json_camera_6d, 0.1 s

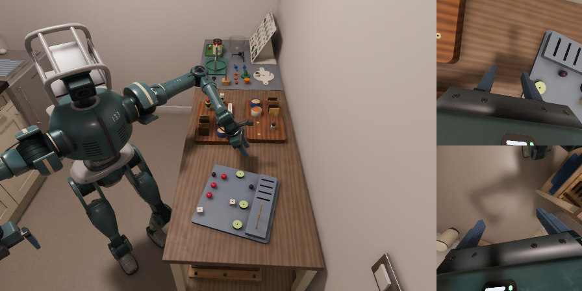R -584 324 779, 0 72 70, 72 -48 50, 110. L 135 22 1306, 49 66 56, -13 69 -71, 52. Base. Camera 1011, 0 -72 -70
{"right": {"position": [-0.584, 0.324, 0.779], "rotation": [-0.698, -0.502, 0.511, 0.716, -0.484, 0.503], "gripper": 0.110}, "left": {"position": [0.135, 0.022, 1.306], "rotation": [0.860, -0.276, -0.430, -0.131, 0.695, -0.707], "gripper": 0.052}, "base": [0.000, 0.000, 0.000]}

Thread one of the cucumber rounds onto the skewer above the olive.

{"right": {"position": [-0.584, 0.324, 0.779], "rotation": [-0.698, -0.502, 0.511, 0.716, -0.484, 0.503], "gripper": 0.110}, "left": {"position": [0.119, 0.057, 1.273], "rotation": [0.857, -0.265, -0.441, -0.149, 0.693, -0.706], "gripper": 0.052}, "base": [0.000, 0.000, 0.000]}
